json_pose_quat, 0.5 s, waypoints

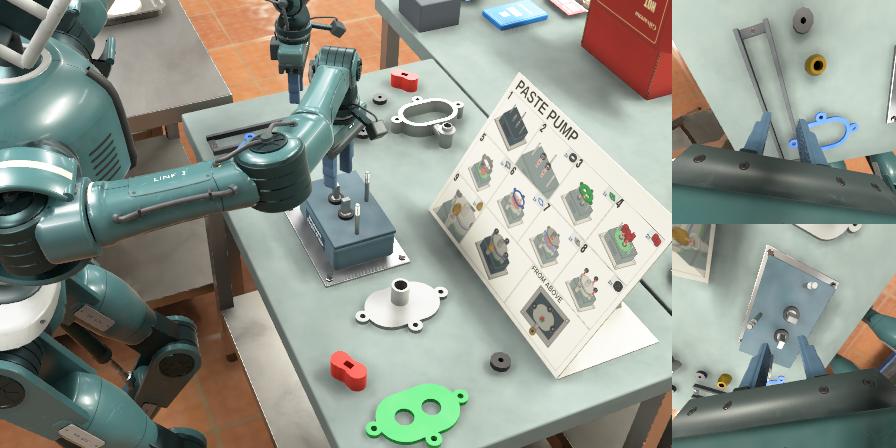R 484 63 139, 1 0 -100, -64 -76 -1, 39. L 449 375 103, 1 0 -100, -25 -97 0, 36. Base. Camera 303 -1039 1044, 12 73 -68, 99 -16 0
{"right": {"position": [0.484, 0.063, 0.139], "rotation": [0.002, -0.939, 0.343, -0.004], "gripper": 0.039}, "left": {"position": [0.449, 0.375, 0.103], "rotation": [0.001, 0.992, -0.127, 0.004], "gripper": 0.036}, "base": [0.000, 0.000, 0.000]}

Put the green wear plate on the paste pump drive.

{"right": {"position": [0.505, -0.063, 0.162], "rotation": [0.001, -0.771, 0.637, -0.002], "gripper": 0.067}, "left": {"position": [0.450, 0.374, 0.103]}}
